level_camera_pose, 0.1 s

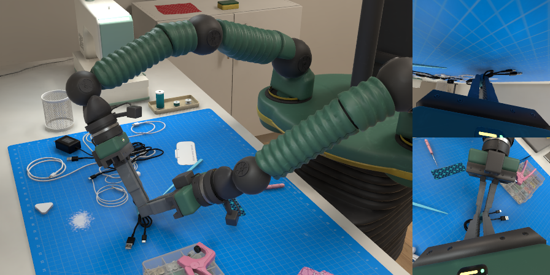R -137 624 896, 44 84 -32, -4 -33 -94, 10. L -124 642 887, -81 51 30, -42 -12 -90, 10. Camera 675, 0 47 88, 100 0 0
R466656474544584468496467406010 L469661472419551530458488410010

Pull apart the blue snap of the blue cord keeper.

R465655474545584469496467406005 L469661472419550531458488410006
